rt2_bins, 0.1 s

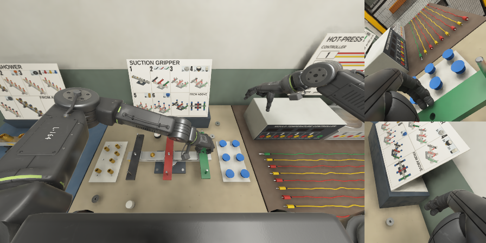R 513 -325 282, 0 0 -100, 77 64 0, 81, tips 13 -11 103, 20 89 104, 5 90 105, -9 34 56, -18 33 50. L 355 -98 137, 0 -4 -100, -13 99 -4, 22, tips 10 -21 104, 20 -54 105, 6 -57 105, -8 -36 47, -18 -35 43. Base. Head 0 52. Camera 129 -2 649, 61 0 -79, 0 -100 0

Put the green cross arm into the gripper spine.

0 128 128 128 128 128 128 0 128 128 128 128 128 128 128 128 128 128 128 128 128 128 128 128 128 126 128 128 128 233 128 128 128 128 128 128 128 128 128 128 128 128 128 128 128 128 128 128 128 128
